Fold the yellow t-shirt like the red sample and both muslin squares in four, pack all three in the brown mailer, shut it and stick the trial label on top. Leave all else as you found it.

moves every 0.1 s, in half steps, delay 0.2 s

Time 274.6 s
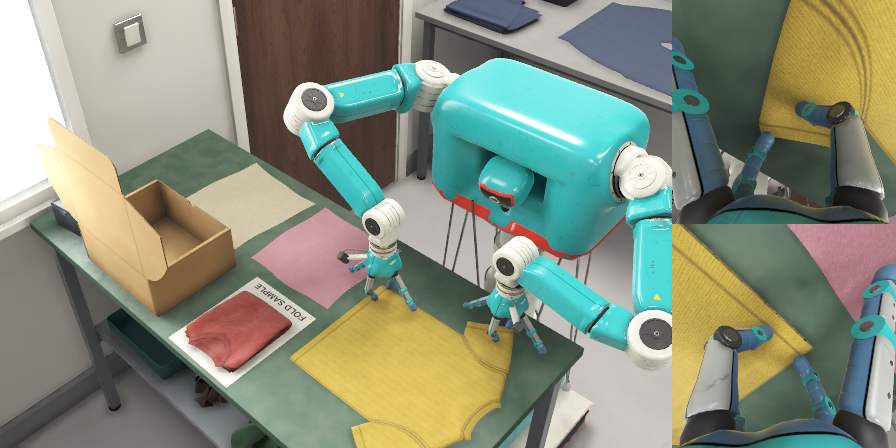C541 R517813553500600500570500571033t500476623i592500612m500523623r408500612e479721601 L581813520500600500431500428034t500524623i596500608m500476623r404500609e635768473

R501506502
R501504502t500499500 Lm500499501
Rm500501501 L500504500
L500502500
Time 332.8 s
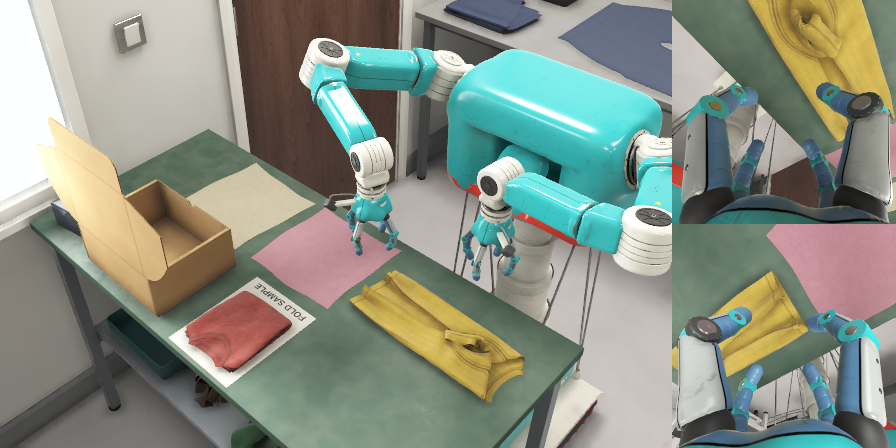C541 R511774554501600501559499581070t500454624i537500623m500537623r459500624e488705622 L570774533499600499441498420071t500547623i539500624m500462623r463500623e622715482

R485508486500488500500t500512500i495500500m500495500r511500500 L481508518501488502500t500488500i494500500m500506500r505500500
R486508488500488500500t500513500i496500500m500496500r506500500 L479508519501488502500t500488500i494500500m500505500r504500500
R489508488500488500500t500505499m500497499r503500499 L478510521498488501500i497500499
R489510488502486499500t500509497i485500495m500485495r515500495 L476510522498486501500t500492497i484500494m500515495r515500495
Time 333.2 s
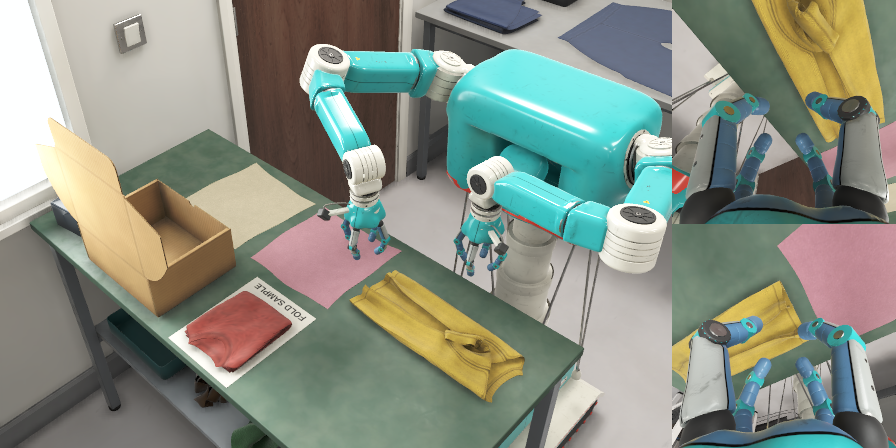C541 R508776551501600501551498586047t500466624i527500623m500527623r473500624e488708619 L566776536498600499448498414047t500534624i528500624m500473623r473500623e617716485

R490512490502486499500t500504500i499500500m500499500r502500500 L476510522501486502500t500496500i499500500m500501500r501500500
R491512491499488498500t500508498i491500497m500491497r510500497 L475512523501488502500t500492498i491500497m500509497r509500497
R495512493499488498500t500515494i483500491m500483491r518500491 L473514524498488501500t500485494i484500492m500516491r517500491
R498512497500486500500t500500501i505500501m500505501r495500501 L471512525498486501500t500500501i505500501m500495501r495500501
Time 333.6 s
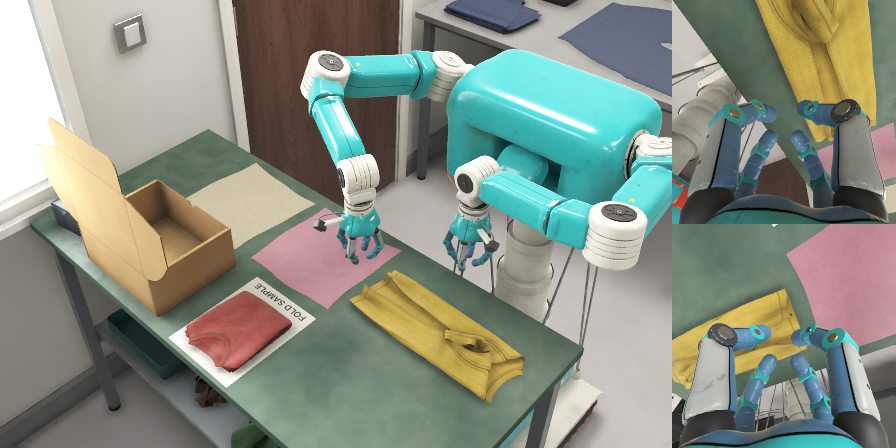C541 R505779548502600502543497590031t500475622i519500621m500519621r480500622e489710617 L560779540498600499457498410032t500526622i520500621m500480622r480500622e611718488

R498512497500486500500 L473512524500486503500
R499514498500486500500i514500506 L473514524500486503500
R500516500500486500500 L471514525500486500500
R501518502500486500500m500503501 L470516526500486500500t500501500
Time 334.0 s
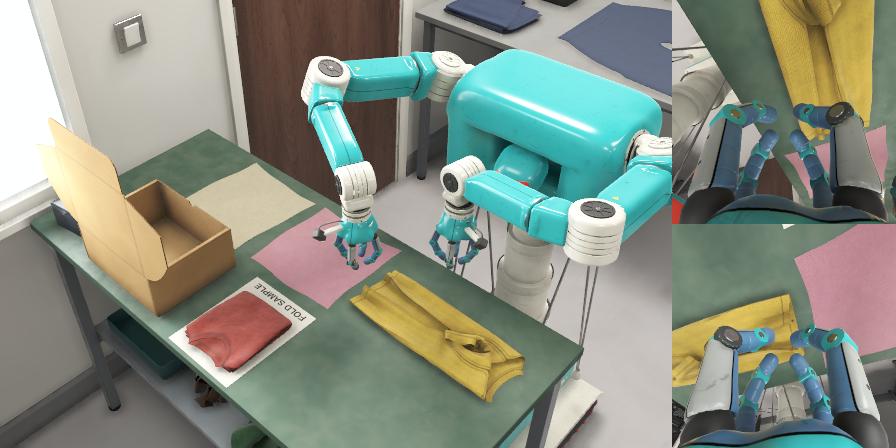C541 R504782547503600502533497594029t500477623i520500621m500520621r480500622e489713615 L554782545497600498467497406030t500523623i521500622m500480622r480500622e604720493

R504520502502486499500 L470520526500484503500i501500501
R504520499502486499500 L468520527500486503500
R504520499499486498500 L468522527501486502500
R503522500499486498500 L468522527501486502500
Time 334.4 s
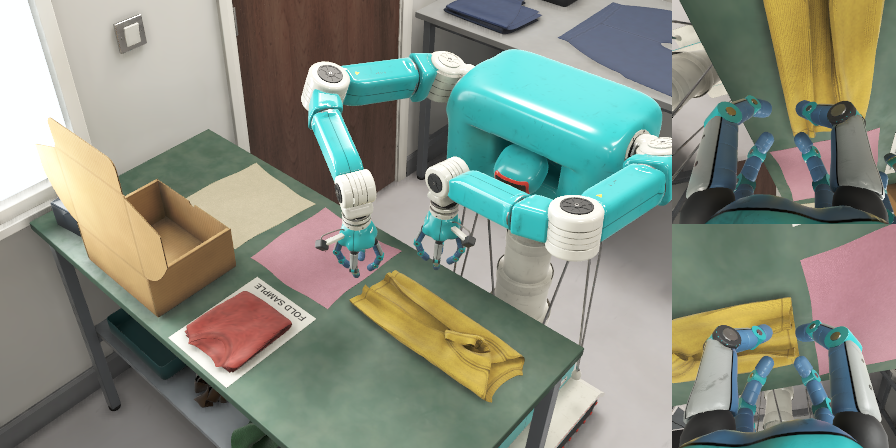C541 R504787547503600503523496597035t500476623i524500623m500524623r476500623e489716614 L547787551497600497478496403035t500525623i525500623m500475623r475500623e598723499

R504522499500486500500 L470522526500488500500
R504522499500488500500 L471522525498488501500
R506522501500490500500 L471522525500488503500
R506520501500490500500 L471520525501490502500
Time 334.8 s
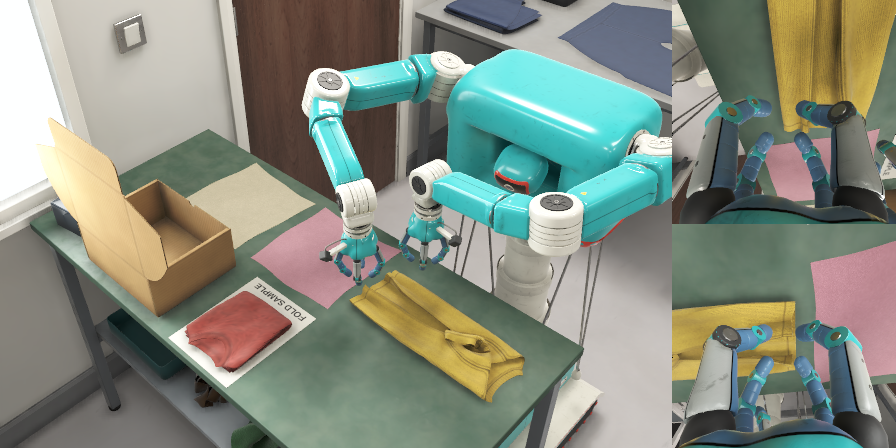C541 R505792546503600503512496599035t500476623i524500623m500524623r475500623e489719613 L540792556497600497488497401036t500525623i525500623m500475623r475500623e592726507

R504518499499490498500 L475520523500490500500
R504518499499490498500 L478518521500490500500
R504516502500492500500 L478516521500492503500
R504514502500494500500 L480514517500494503500
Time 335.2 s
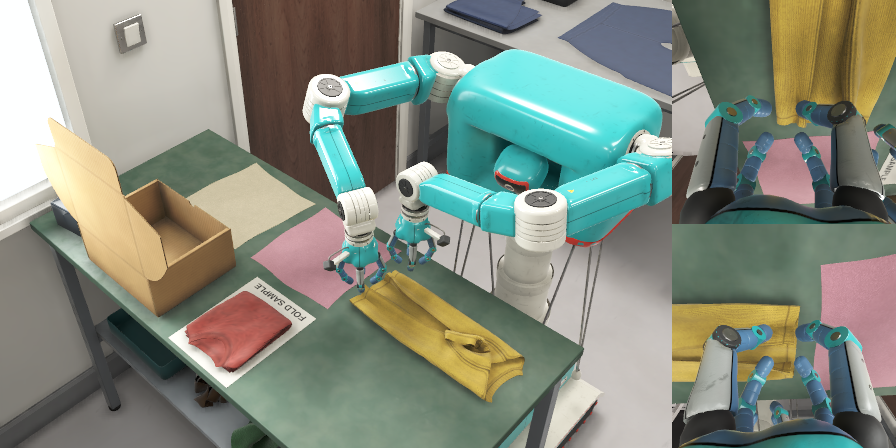C541 R506797546504600503505496600035t500476623i524500623m500524623r475500623e489722612 L533797561497600496496496400036t500525623i525500623m500475623r475500623e587730514

R504512499500494500500 L483512514500494500500
R503508500500494500500 L488508511500496500500
hold
L501498502
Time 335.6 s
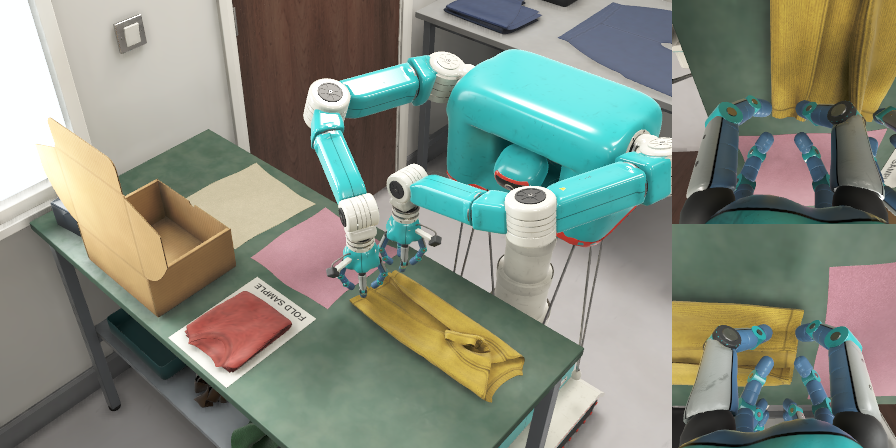C541 R506801546504600504499496600035t500476623i524500623m500524623r475500623e489725611 L529801565497600496501496400036t500525623i525500623m500475623r475500623e584733520

hold
hold
R503500500 L500502500
R503508500 L499510498
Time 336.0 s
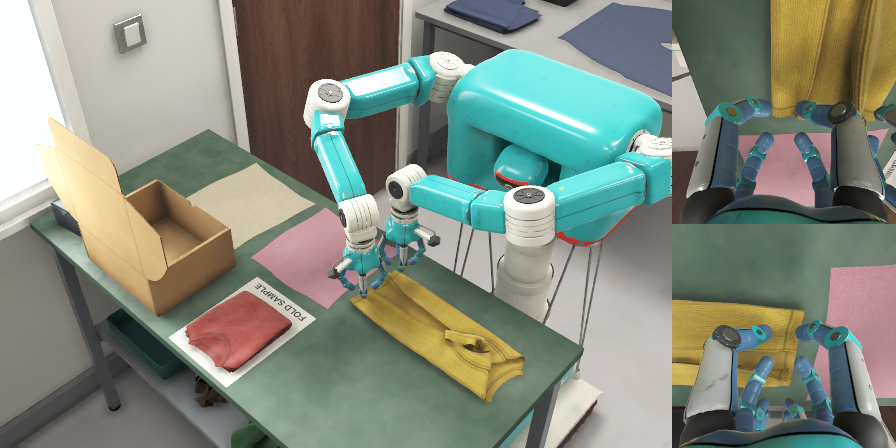C541 R506801546504600504498496600035t500476623i524500623m500524623r475500623e489725611 L529801565496600496501496400036t500525623i525500623m500475623r475500623e584733521

R503518500 L499516496
R503524500 L499522496
R506526501 L500526497
R504528502 L502528499
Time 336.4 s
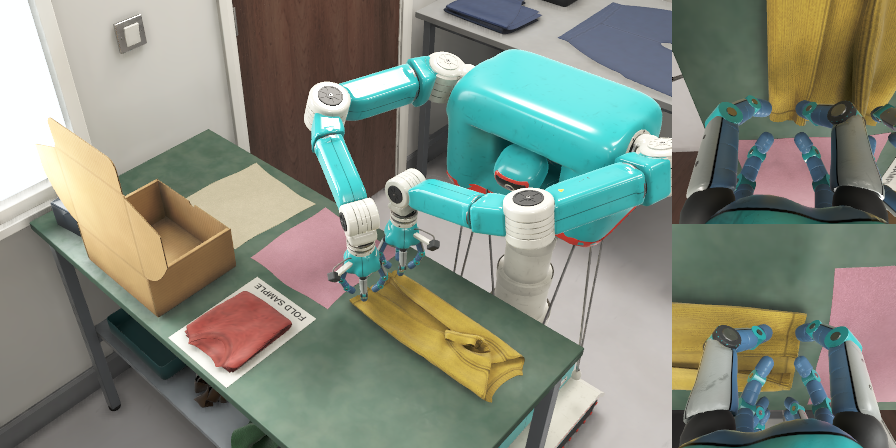C541 R507804546504600504499496600035t500476623i524500623m500524623r475500623e489726611 L528804564496600496501496400036t500525623i525500623m500475623r475500623e584735521

R503530500498502501500 L500528500
R501528502 L500526500
R501524502500500500500 L502524499
R503520500 L501520502
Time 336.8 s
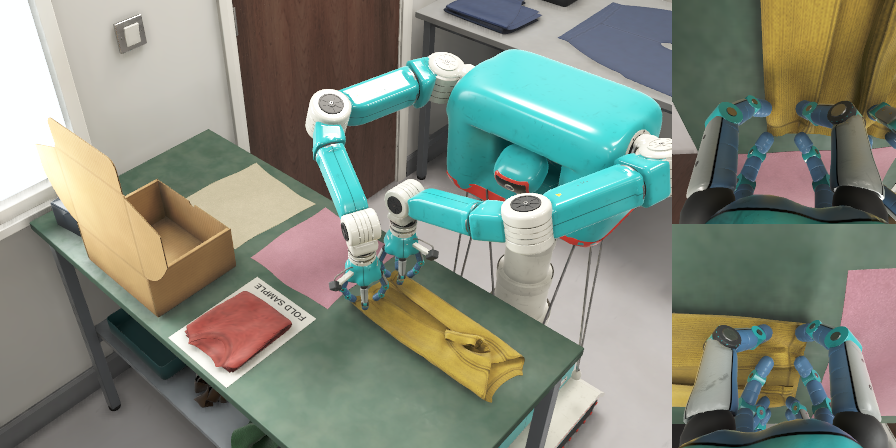C541 R507811546504600503499497600035t500476623i524500623m500524623r475500623e490730610 L528811564496600496501496400036t500525623i525500623m500475623r475500623e584738522

L501514502
R502506503t500499500i501500500m500500501 L501512502500498500500m500499501
R501504502r499500501 L500508500r499500501
L503506500
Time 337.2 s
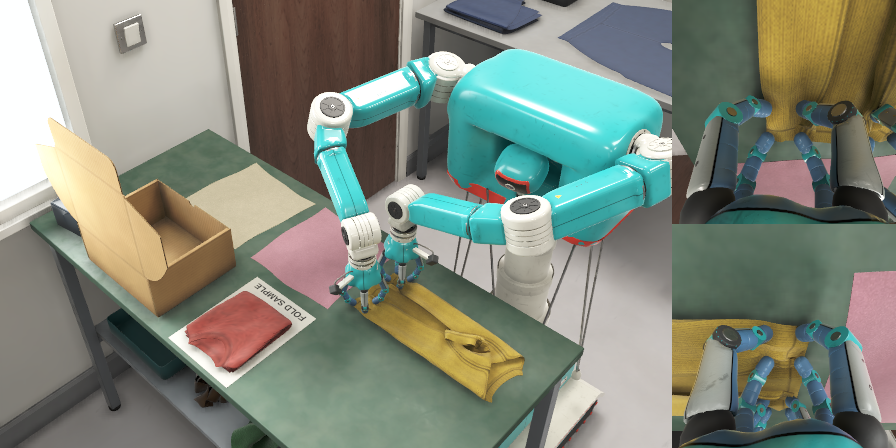C541 R507813546503600503499497600035t500476623i524500623m500525622r476500622e490732609 L528814564496600496501496400035t500525623i525500623m500476622r476500622e584741522

Rt500499500 L503504500m500498502r499500502
Ri501500500m500501501
Rr498500501 Lm500497502
Lr498500501
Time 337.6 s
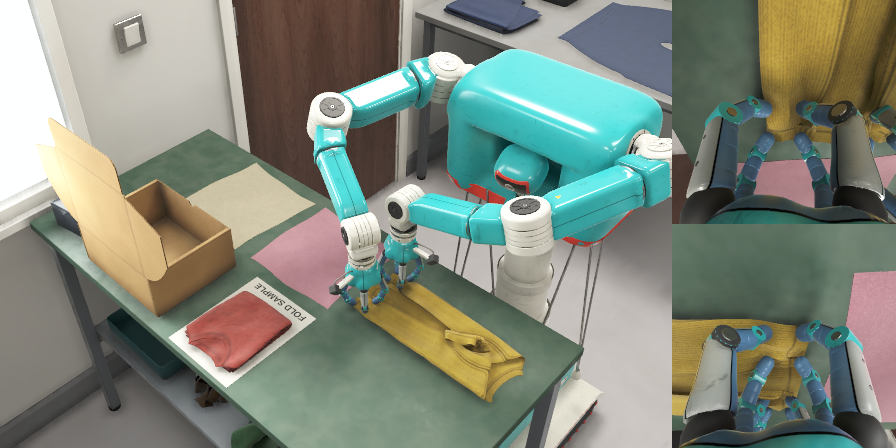C541 R507813546504600504499496600035t500476623i524500623m500524623r476500623e490732609 L528814564496600496502496400035t500525623i525500623m500477623r476500623e584741522

Rt500499501m500501502 Lr498500501
L503504500
Ri501500501 Lm500496501
R501504502r498500501 Lr498500501
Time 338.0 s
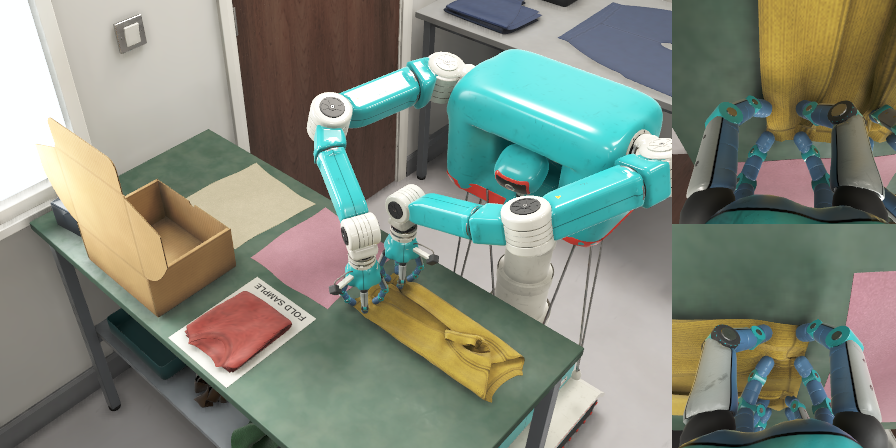C541 R507813546504600504499496600036t500475623i525500623m500524623r476500623e490732609 L528814564496600496502496400035t500525623i525500623m500477623r476500623e584740522

Rt500499500
Ri499500500 Lm500496501r497500501
Rt500499500
hold
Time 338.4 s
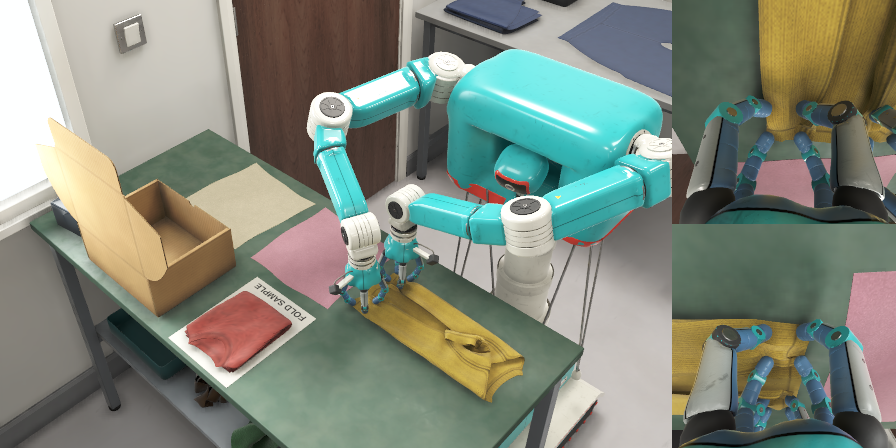C541 R507813546504600504499496600036t500475623i525500624m500524624r475500623e490732609 L528814563496600496502496400035t500525623i525500623m500476623r476500623e584740522

Lm500496502
R502504503m500502500
Ri500500499
Rr499500500
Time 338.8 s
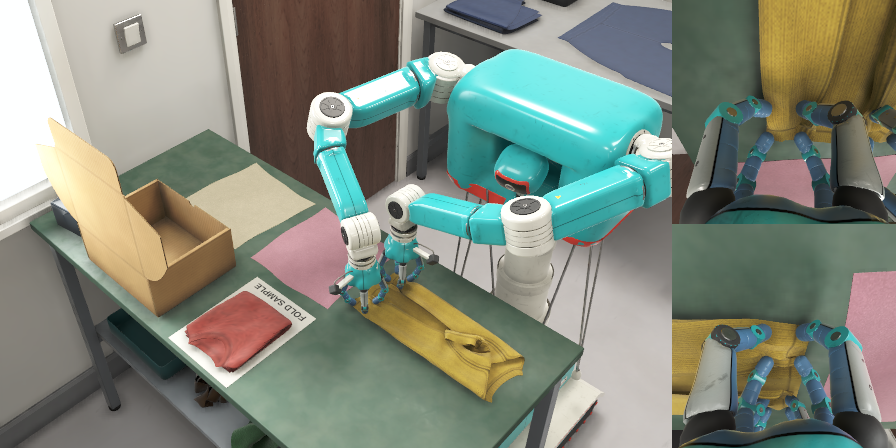C541 R507813546504600504499496600036t500475623i525500623m500524624r475500624e490732609 L528814563496600496502496400035t500525623i525500623m500476623r476500623e584740522

Lm500495501r497500501
Rt500505500i496500500m500496501r505500500 Lt500495500i495500500m500504500r504500500
R501504502 Lm500505500r505500500
Rt500505500r505500500 Lt500495500i495500500
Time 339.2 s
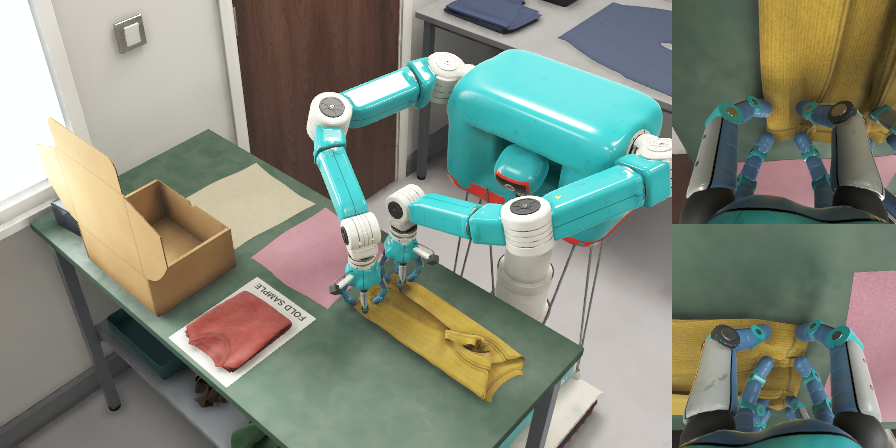C541 R507813546504600504499496600036t500475623i524500623m500525623r475500623e490732609 L528813563496600496502496400035t500525623i525500623m500476623r476500623e584740522

R501506502t500506500i496500501m500494500r506500500 Lt500495500i494500500m500505500r505500500
Rt500505500i496500501m500494500r506500500 L502504499t500495500i494500500m500505500r505500500
R501504502t500506500i495500500m500499500r506500500 Lt500495500i494500500m500505500r505500500
Rt500506499i494500499r507500499 Lt500495500i494500499m500505500r505500500
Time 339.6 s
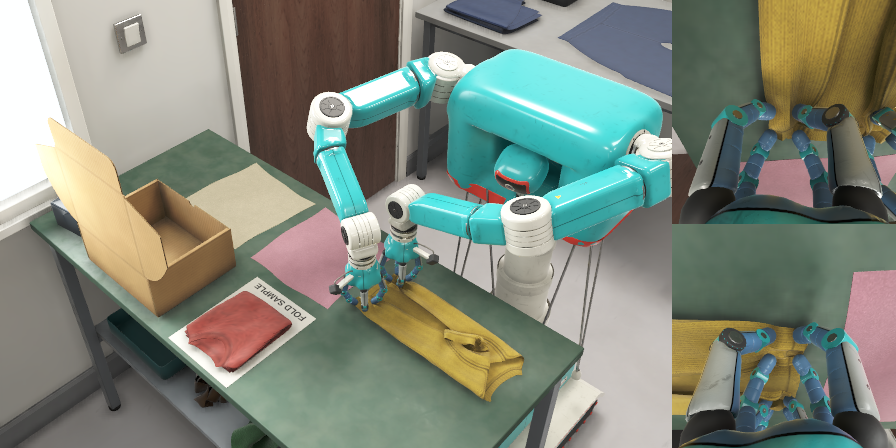C541 R507813546504600504499496600027t500481623i520500623m500521624r480500624e490732609 L528813564496600496502496400024t500519623i519500624m500481623r479500623e584740522

Rt500506499i493500499r507500499 Lt500494500i493500499m500505500r503500500
Rt500506500r507500499 Lt500494499i493500499m500505500r500500499
Rt500505500i495500500r506500500 Lt500493499m500505500
Rt500505500i494500500r506500500 Lt500493499i493500499m500506500
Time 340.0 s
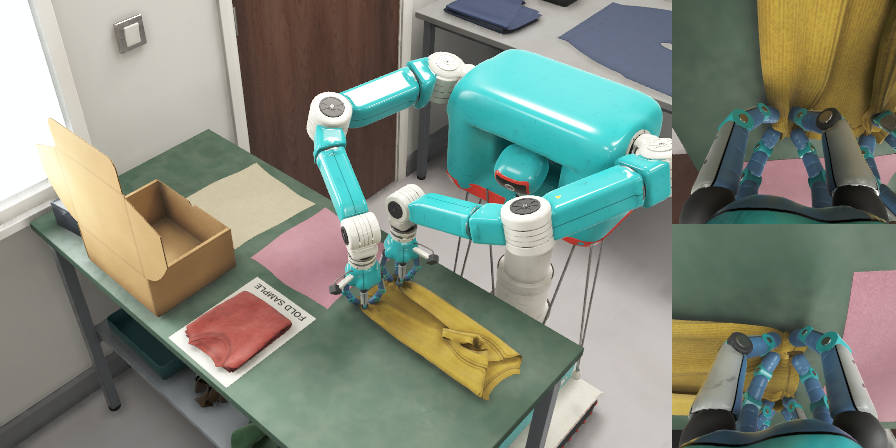C541 R507813546504600504499496600020t500487623i515500623m500521623r486500624e490732609 L528813563495600496502496400015t500515624i514500624m500486623r481500624e584740522

Rt500506499i494500499r507500499 Lt500499499i492500499m500506500
Rt500507499i492500499r508500499 Lm500507500r500500501
Rt500503499i492500499r503500498 Lt500496498i495500497m500503498r501500500
Rt500502499i492500499 L502504499t500484492i479500486m500519488r517500492
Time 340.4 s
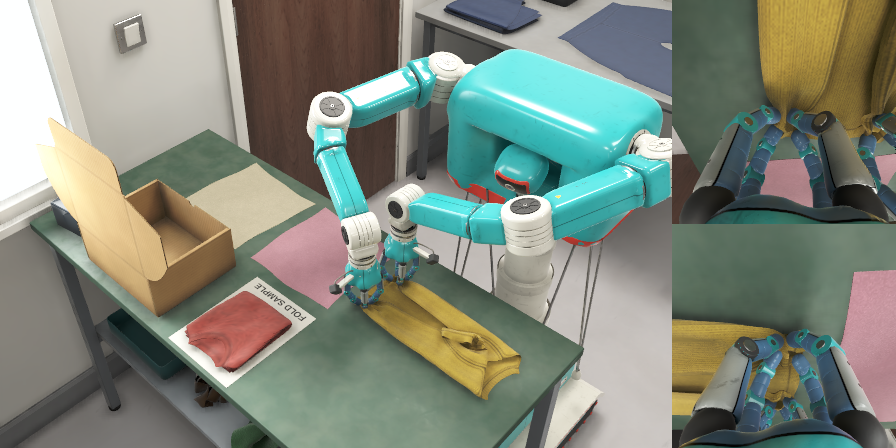C541 R507813546504600503499497600017t500491624i512500624m500521623r488500625e490732609 L528813564496600496502496400010t500513624i513500625m500489624r480500623e584740522

Ri491500499 Lt500473482i464500470m500532472r532500478
Rt500515492i480500487m500483492r522500488 Lt500467473i457500455m500539458r540500465
Rt500526482i466500470m500468479r537500472 Lr530500473
R501504502t500534470i459500452m500460465r544500454 L501504502i459500457m500538460
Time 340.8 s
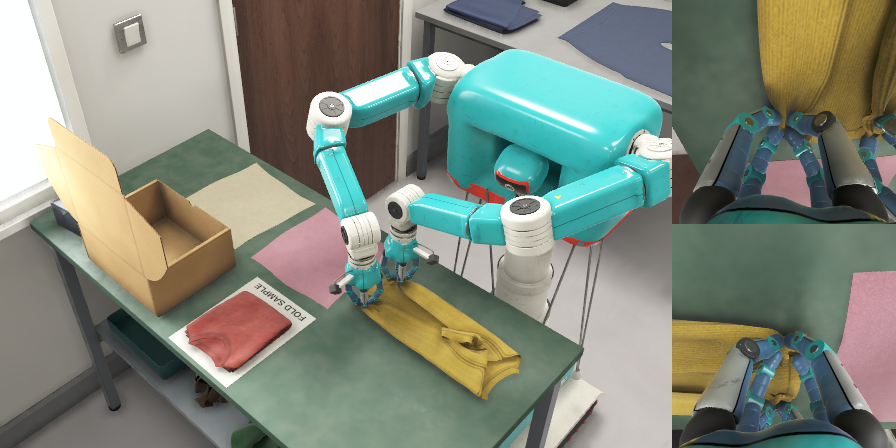C541 R507813546504600503499497600016t500491624i509500626m500521623r488500624e490732610 L528814563496600496502496400003t500510623i510500624m500493622r491500618e584740522

Rt500532471i463500456m500466470r543500455
R502504503t500531472i463500458m500469473
Rm500471474
hold
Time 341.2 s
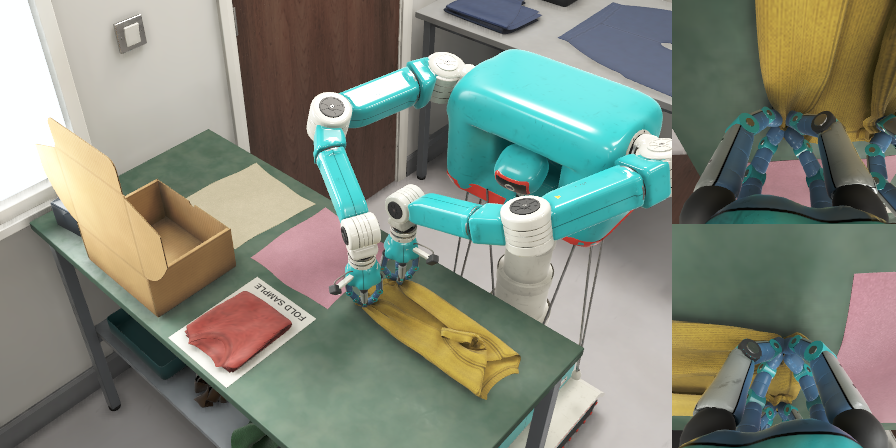C541 R507813545504600503499497600001t500494623i504500622m500509618r491500623e490732609 L528814563496600496502496400003t500510623i510500623m500493622r491500618e584741522

R501504504r542500456
L501506502
L501504502
R501506504
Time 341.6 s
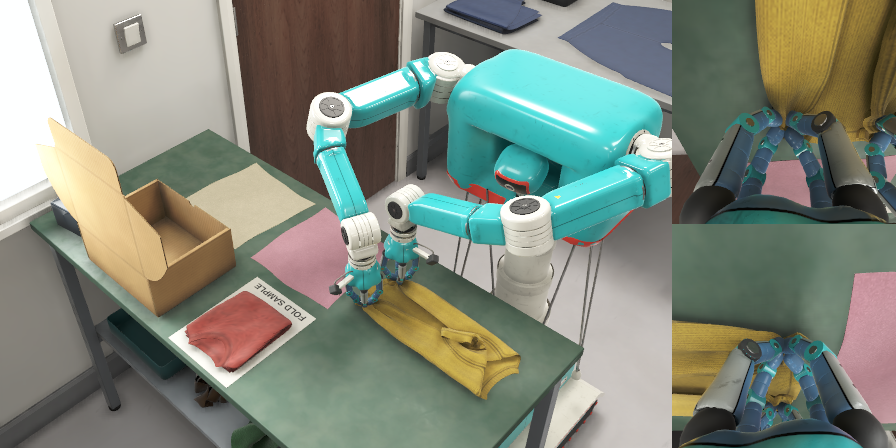C541 R507813546504600503499497600002t500494623i504500622m500509618r491500623e490732610 L528814563496600496502496400003t500510623i510500623m500493622r491500618e584740522

hold
hold
hold
hold
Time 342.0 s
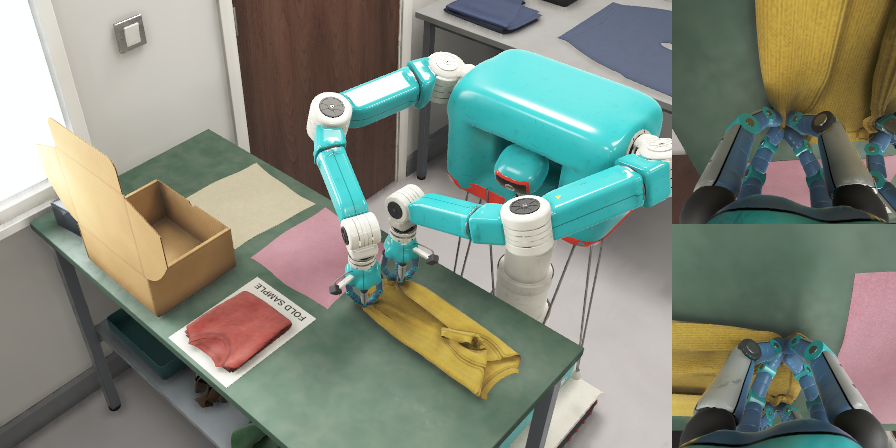C541 R507813546504600503499497600001t500494623i504500622m500509618r491500623e490732610 L528814563496600496502496400003t500510623i510500623m500493622r491500618e584741522

hold
R501504504 L501506502
hold
L501504502
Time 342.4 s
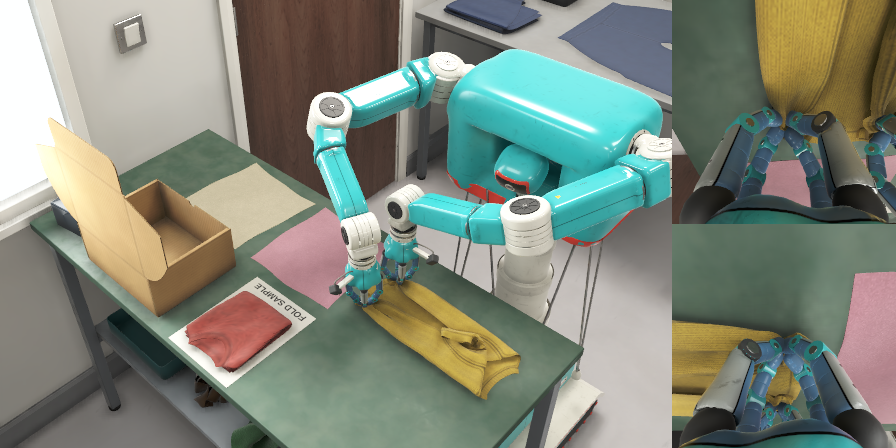C541 R507813546504600503499497600001t500494623i504500622m500509618r491500623e490732610 L528814563496600496502496400003t500510623i510500623m500493622r491500618e584741522

hold
hold
R502500503 L503500500
R502494503 L504494499
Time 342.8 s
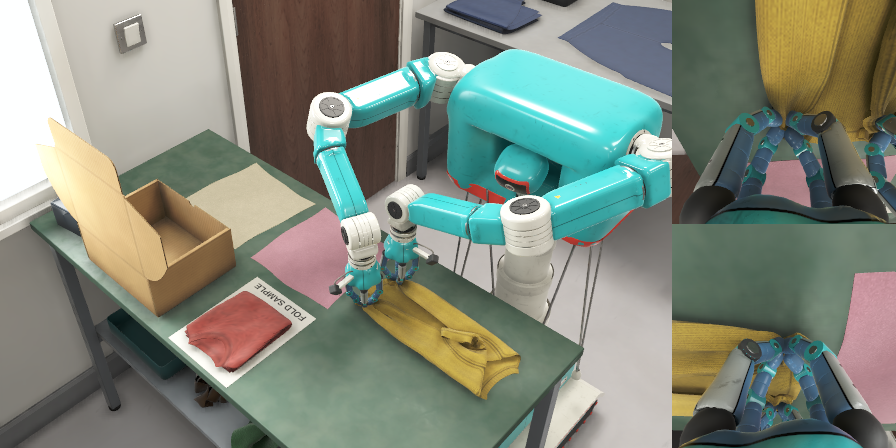C541 R507813546504600503499497600002t500494623i504500622m500509618r491500623e490732610 L528814563496600496502496400003t500510623i510500623m500493622r491500618e584741522

R503486500 L504486499m500537460
R504480499 L506478498500502500500
R504476499 L506474498r529500474
R504474499 L506472498
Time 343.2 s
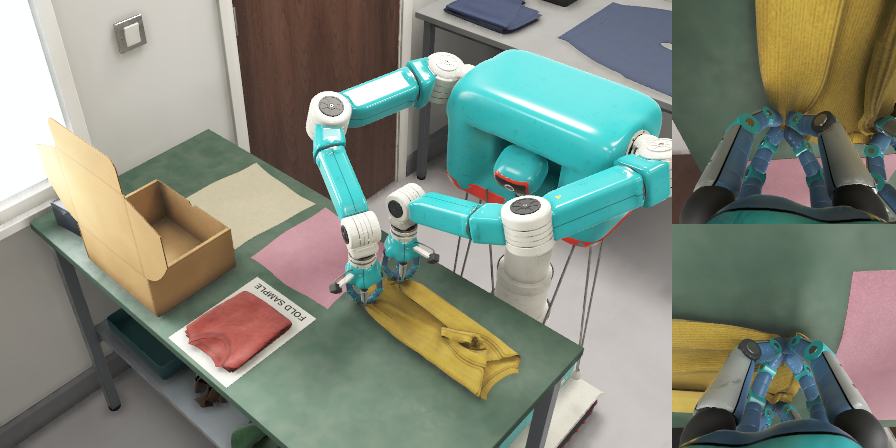C541 R507812545504600504499496600001t500494623i504500622m500509618r491500623e490732610 L528812563496600496502496400003t500509623i510500623m500493622r491500618e584740522

R504474499 L506474498
R504476499501498502500 L505476497
R503480500 L503480498
R503486500 L503484500
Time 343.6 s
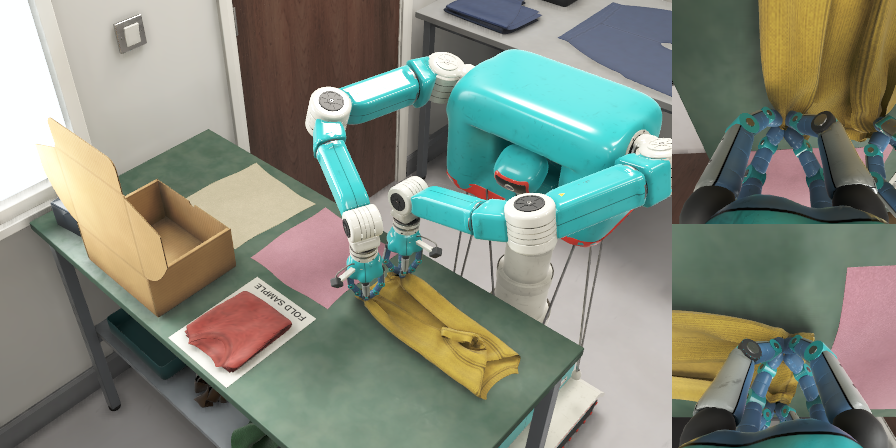C541 R508807545504600504499496600001t500494623i504500622m500509618r491500623e490729610 L530807562496600496501496400003t500509623i510500623m500493622r491500618e585736519

R502490499
L503496500
hold
R501498502
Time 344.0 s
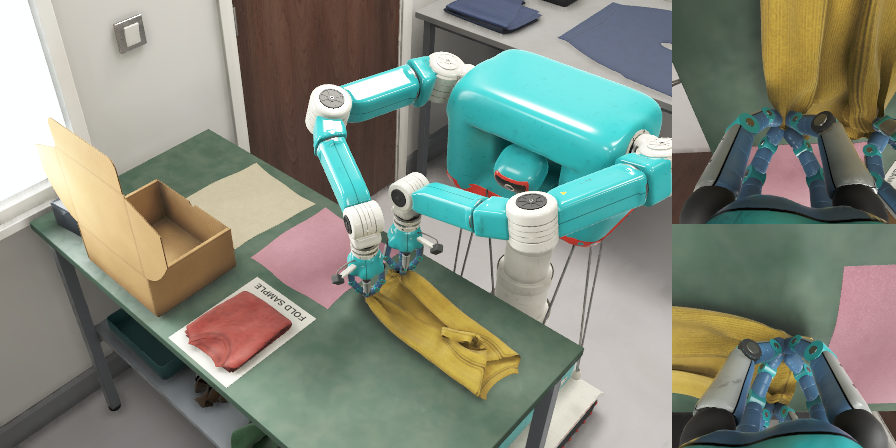C541 R508804545503600504498496600001t500494623i504500622m500509618r491500623e490727610 L530804562496600496501496400003t500509623i510500623m500493622r491500618e585735519

hold
hold
R503490500500502500500 L503490500500502500500
R504484499500504500500 L506482498500504500500
R506478498500506500500 L511474495500506500500
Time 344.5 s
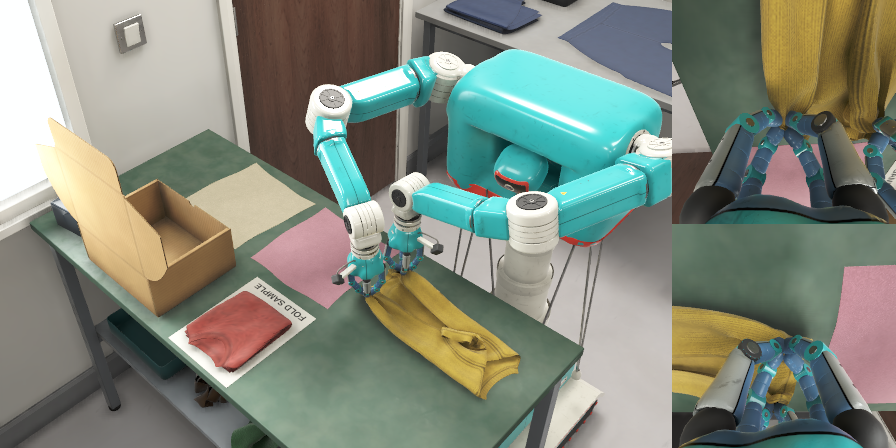C541 R508804545503600504498496600001t500494623i504500622m500509618r491500623e490727609 L530804562496600496501496400003t500509623i510500623m500493622r491500618e585735518

R509474499500508500500 L513472494500508500500
R510472498500510500500 L514470492500510500500
R513472498500510500500 L517468490500510500500
R515472497500510500500 L521470488499510498500
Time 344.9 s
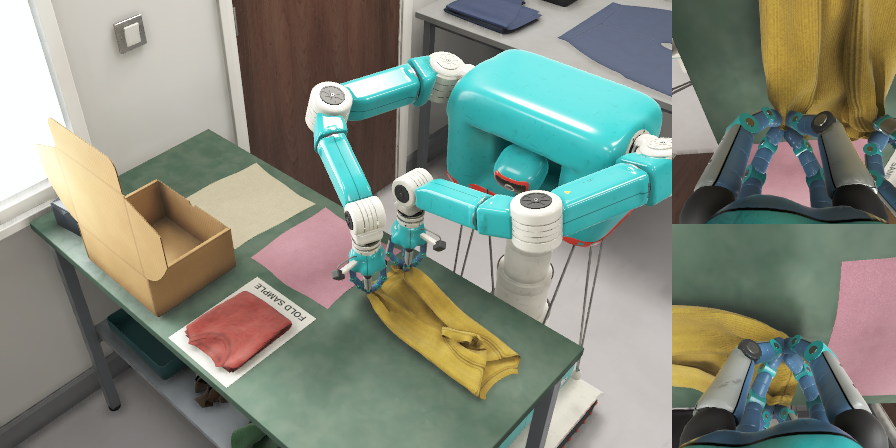C541 R510801544504600504503496600001t500494623i504500622m500509618r491500623e490725609 L532800561496600497497496400003t500509623i510500623m500493622r491500618e586732516

R515474497500510500500 L522474487499510498500
R517478496500510500500 L521478488500508500500
R518480497500508500500 L519482489500508500500
R516484498500506500500 L519484489500508500500
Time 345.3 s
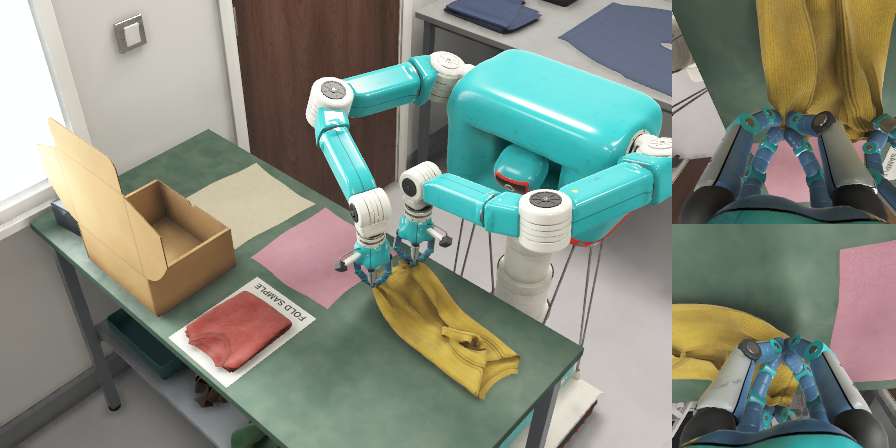C541 R512795544504600504510496599001t500494623i504500622m500509618r491500623e491722609 L536794558497600496489496401003t500509623i509500623m500493622r491500618e589728511

R513488498500506500500 L516488491500506500500
hold
R503496500 L503496500
hold
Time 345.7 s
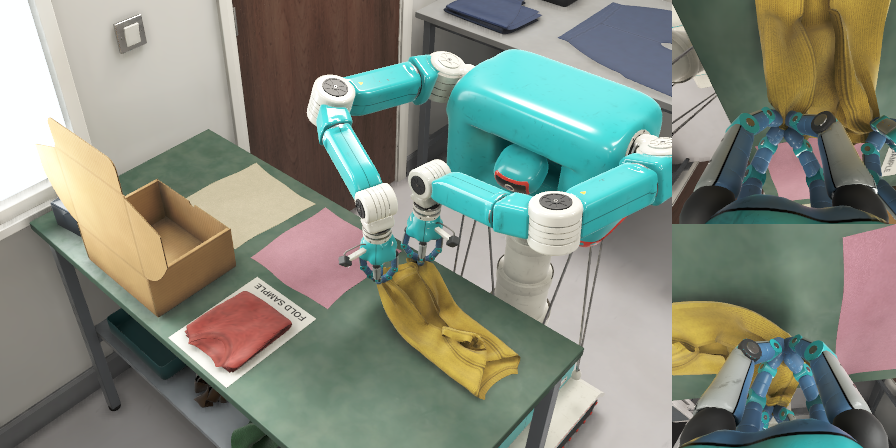C541 R515792543504600504516496599001t500494623i505500622m500509618r492500623e491720608 L540791556496600497484496401003t500509623i509500623m500493622r491500618e592726507

hold
hold
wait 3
B501500507
B502500520
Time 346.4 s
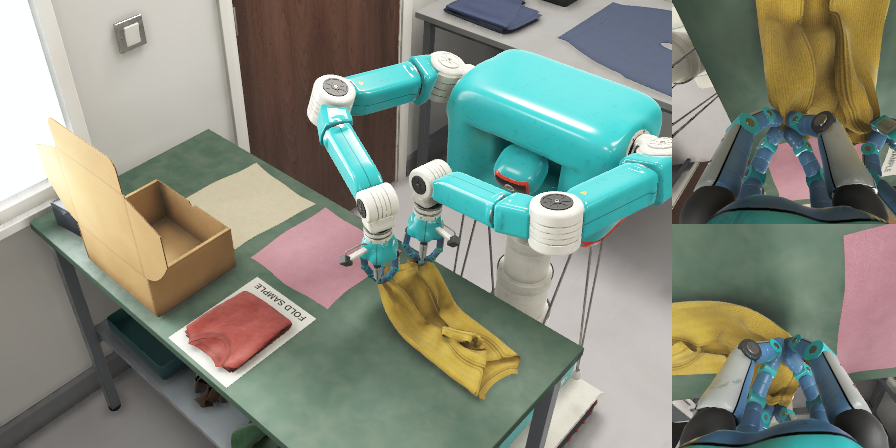C541 R516792543504600504516496599001t500494623i505500622m500509618r492500623e492720608 L540791556496600497484496401003t500509623i509500623m500493622r491500618e592726507

L502498499 B502500537
B503502551
R503496498 B505503559
B506505564
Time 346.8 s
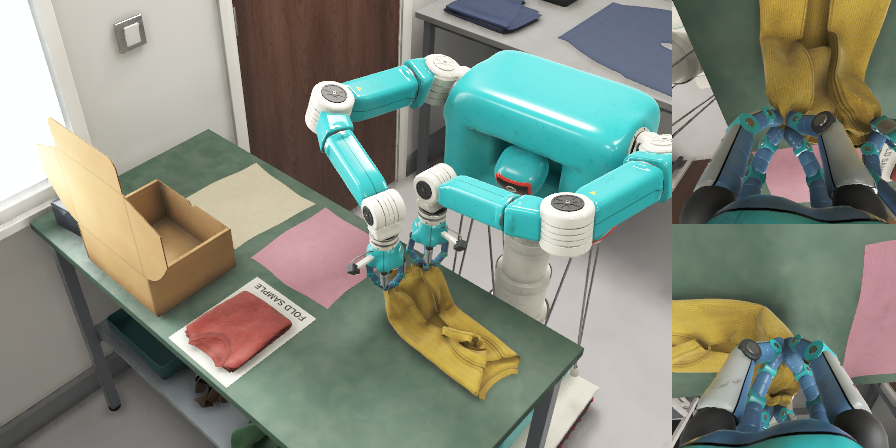C541 R520792535504600504508496600001t500494623i505500622m500509618r492500623e491720601 L543791550497600496491496400003t500509623i509500623m500493622r491500618e596726506

L502498499 B506507566
B505510561
B505513553
B505515547
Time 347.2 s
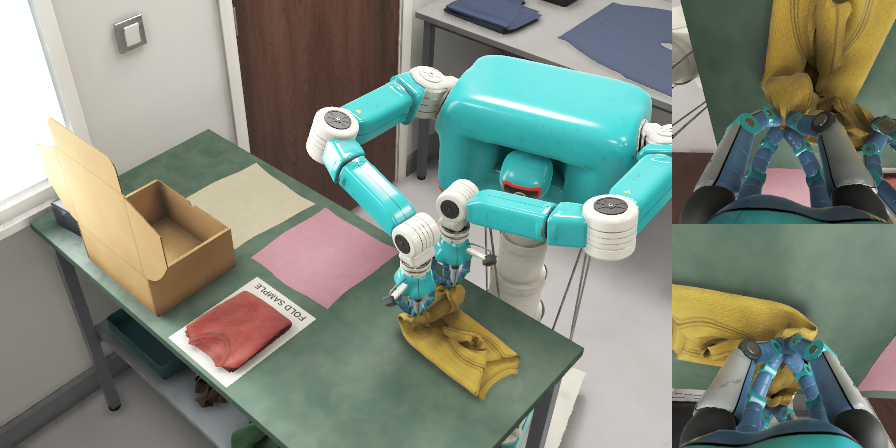C541 R534792516503600505487496599001t500495623i505500623m500509618r492500623e492720574 L553791535497600496512496401002t500509623i510500623m500493622r491500618e615726503

B505517538
R500498503 B504519526
B504520513
hold
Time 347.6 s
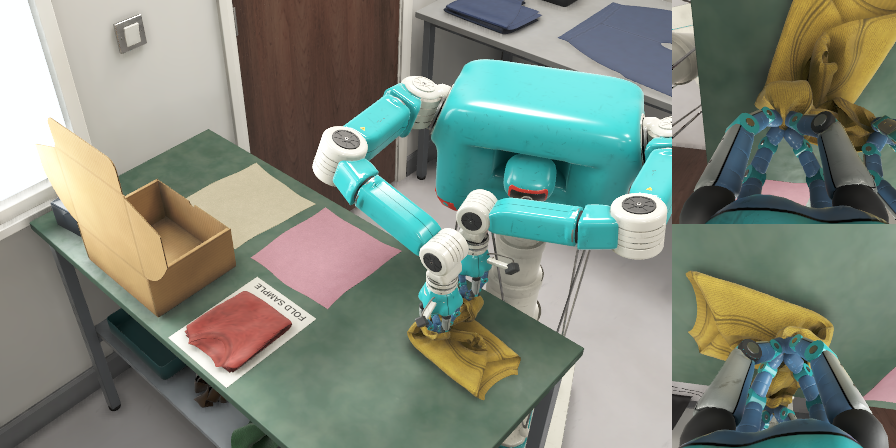C541 R544792505502600505475496597000t500495623i505500623m500509618r492500623e495720556 L561791527498600496525497403002t500509623i510500623m500493622r491500618e628726504

Rm500472475
hold
L498498501
hold
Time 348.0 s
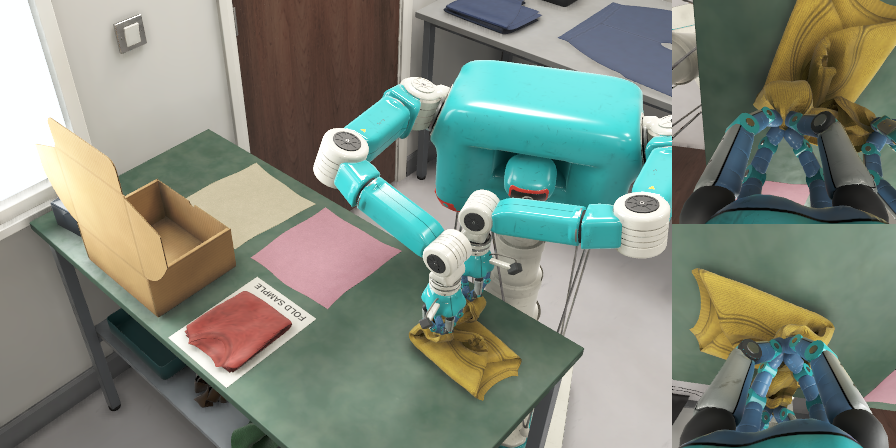C541 R545792505502600505474496596000t500495623i505500623m500509618r492500623e496720554 L562791527498600496526496404002t500509623i510500623m500493622r491500618e629726504

hold
hold
hold
hold
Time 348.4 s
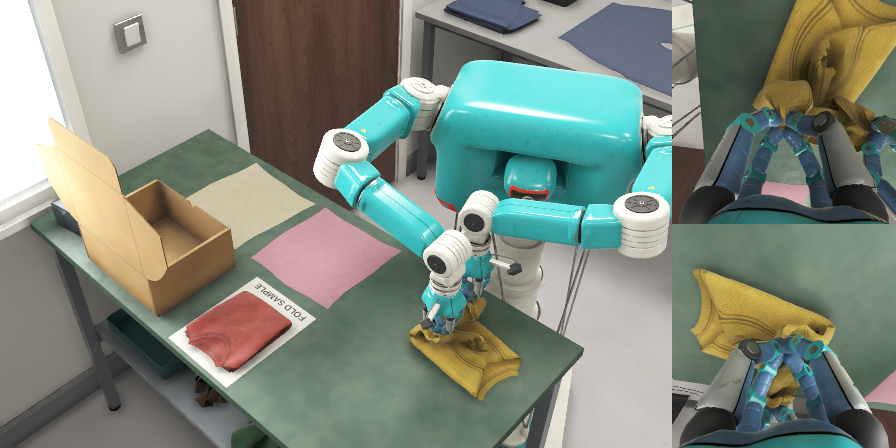C541 R545792505502600505473496596000t500495623i505500623m500509618r492500623e496720554 L561791527498600496526496404002t500509623i510500623m500493622r491500618e629726504

B500500500
hold
hold
R498498501 L498498501
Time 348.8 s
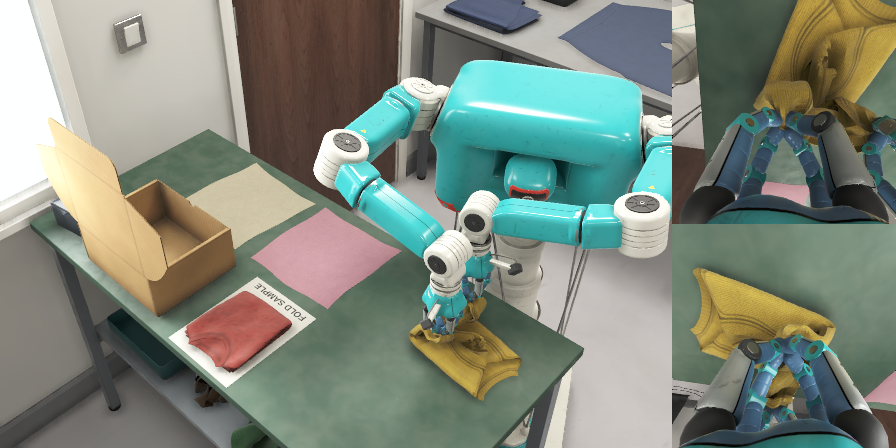C541 R546792505502600505473496596000t500495623i505500623m500509618r492500623e496720554 L562791527498600496527496404002t500509623i510500623m500493622r491500618e629726505

hold
R498496504
L501496504
R501496502
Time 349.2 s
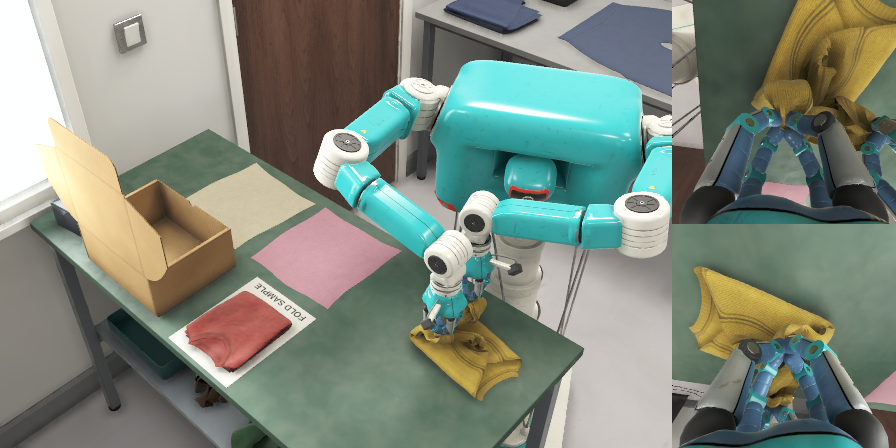C541 R545792505502600505473496596000t500495622i505500623m500509618r493500623e496720554 L562791527498600496527496404002t500509623i510500623m500493622r491500618e629726505

hold
hold
hold
R503498500 L503496500
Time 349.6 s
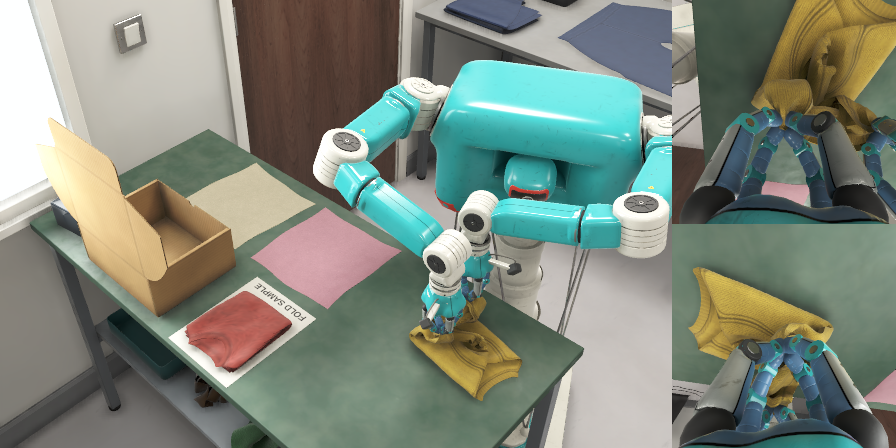C541 R545792505502600505473496596000t500495622i505500623m500509618r493500623e496720554 L561791527498600496526496404002t500509623i510500623m500493622r491500618e629726504

R503498500
L503498500
hold
hold
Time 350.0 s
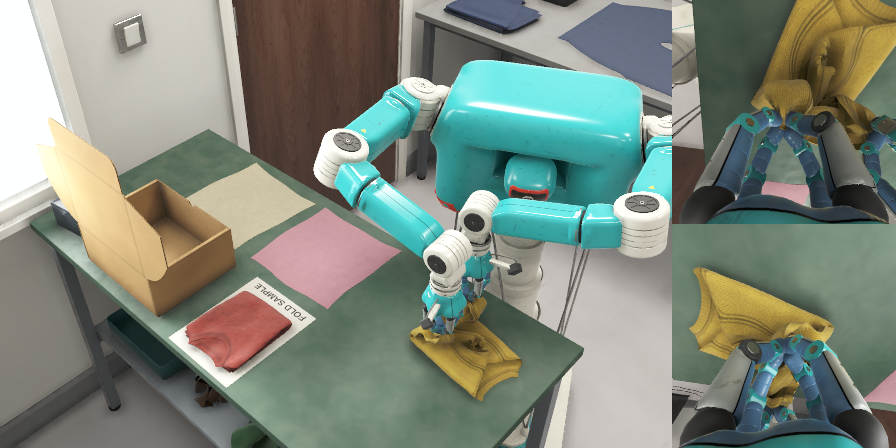C541 R545792505502600505473496596000t500495622i505500623m500509618r493500623e496720554 L561791527498600496526496404002t500509623i510500623m500493622r491500618e629726504

R506496498 L508498497501500502500
R511498492501502502500 L515498490502502503500
R518498487502502503500 L520498483503502505500
R520498486503502505500 L525498480505502507500
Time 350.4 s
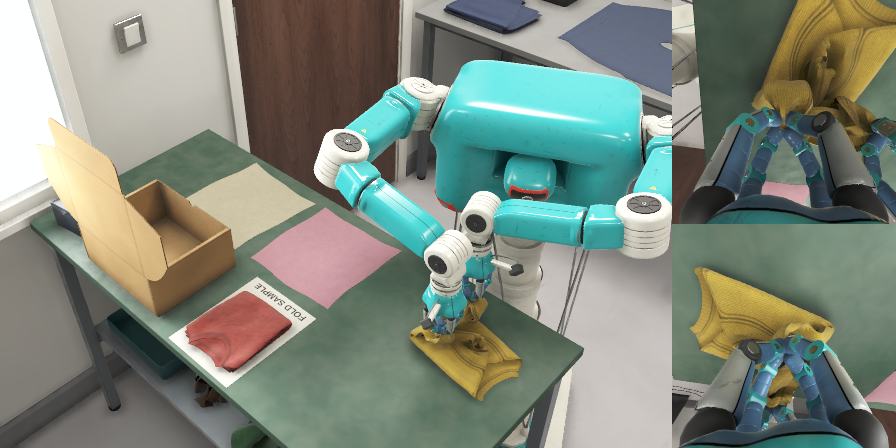C541 R546792504502600505474496596000t500495622i505500623m500509618r493500623e496720554 L563791526497600496526497404002t500509623i510500623m500493622r491500618e630726504

R521500485502504506500 L528500478506504508500
R523502484502504506500 L530502476507504507500
R523502481503504505500 L532504475507504507500
R523504481503504505500 L530504474507506510500
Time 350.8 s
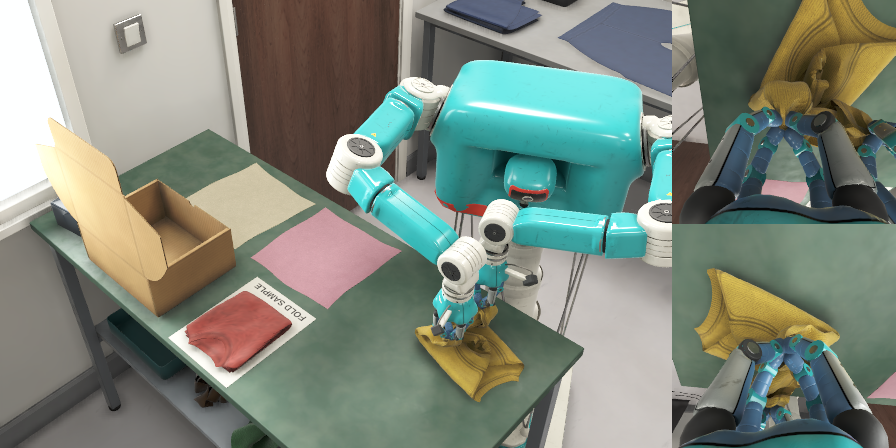C541 R550793501498600507476493597000t500495622i505500623m500509618r493500623e502721550 L568792521492600501524502403002t500509623i510500623m500493622r491500618e638727499

R523506481502506506500 L531506471507506510500
R525506480502506506500 L531508471509504509500
R522508479502506506500 L529510472510506510500
R519512479503506508500 L528514473508508511500
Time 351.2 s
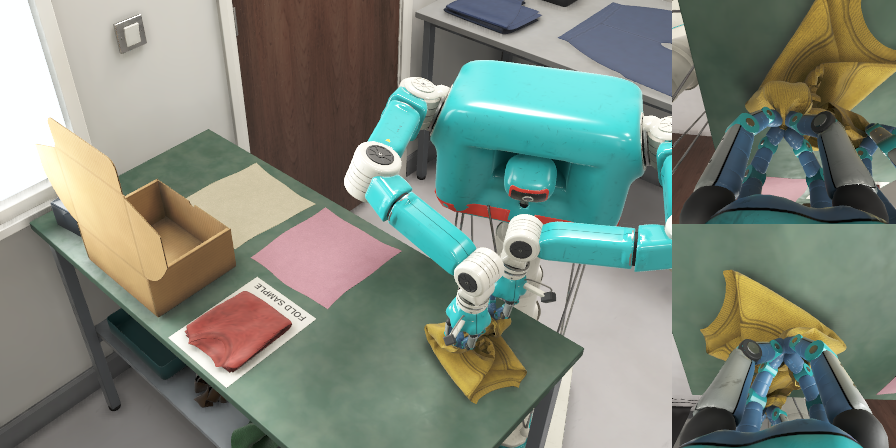C541 R555794496495599510480489597000t500495622i505500623m500509618r493500623e511723546 L574794515486599507519509402002t500509623i510500623m500493622r491500618e650730496

R519514479503506508500 L526516474508508511500
R518518480502506506500 L523518474508506511500
R515518482501506504500 L520520476507506510500
R514518485502504503500 L517520478506506508500
